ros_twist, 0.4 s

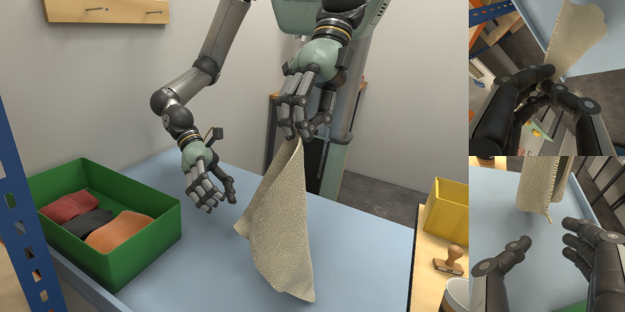R 496 -20 149, 31 81 -49, 93 -15 34, 40, tips 0 -30 145, 23 28 147, 0 28 146, -23 28 147. L 506 131 346, 52 0 -85, -70 58 -42, 0, tips 0 2 142, 23 1 143, 0 -13 148, -23 2 144. Base. Camera 922 271 506, -76 -47 -44, -55 83 5

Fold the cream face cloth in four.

right_twist: {linear: {x: 0.014, y: 0.013, z: 0.004}, angular: {x: -0.02, y: -0.09, z: 0.12}}
right_gripper: {position: 0.040}
right_thumb: {thumb_x: 0.000, thumb_y: 0.000, thumb_z: 0.000}
right_index: {index_x: 0.000, index_y: 0.000, index_z: 0.000}
right_middle: {middle_x: 0.000, middle_y: 0.000, middle_z: 0.000}
right_ring: {ring_x: 0.000, ring_y: 0.000, ring_z: 0.000}
left_twist: {linear: {x: 0.000, y: 0.000, z: 0.000}, angular: {x: 0.00, y: 0.00, z: 0.00}}
left_gripper: {position: 0.000}
left_thumb: {thumb_x: 0.000, thumb_y: 0.000, thumb_z: 0.000}
left_index: {index_x: 0.000, index_y: 0.000, index_z: 0.000}
left_middle: {middle_x: 0.000, middle_y: 0.000, middle_z: 0.000}
left_ring: {ring_x: 0.000, ring_y: 0.000, ring_z: 0.000}
cmd_vel: {linear: {x: 0.000, y: 0.000}, angular: {z: 0.000}}
